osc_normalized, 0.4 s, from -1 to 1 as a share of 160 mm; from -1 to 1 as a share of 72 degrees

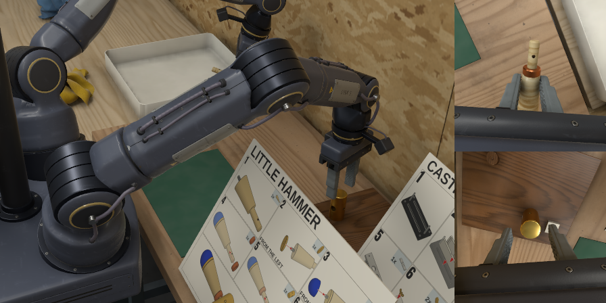R 586 -166 91, 0 0 -100, -94 -34 0, 51. L 549 269 138, -30 16 -94, 47 88 0, 26. Base. Camera -95 -1051 917, 36 75 -56, 91 -42 2

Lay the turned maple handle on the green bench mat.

[0.001, 0.000, -0.130, 0.000, 0.000, 0.000, 0.08, 0.000, 0.000, 0.000, 0.000, 0.000, 0.000, 1.00, 0.000, 0.000, 0.000]
